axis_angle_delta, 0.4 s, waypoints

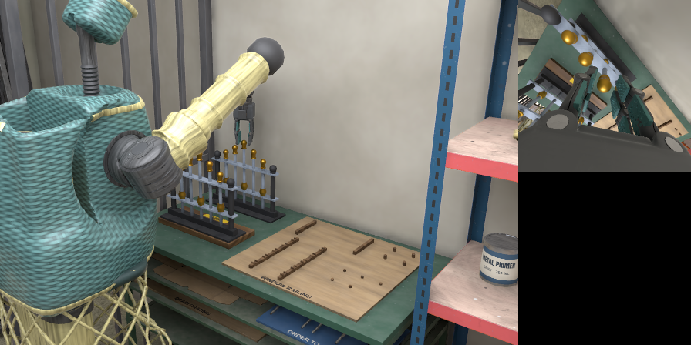R 811 183 303, -1 1 -100, 56 -83 -1, 35. Base. Camera -709 -1331 915, 69 65 -33, 69 -73 0

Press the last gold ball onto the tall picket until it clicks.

position: -0.7 0.3 3.5; rotation: -0.96 -0.29 0.04 0.5; gripper: 7.0
base: 0.0 0.0 0.0
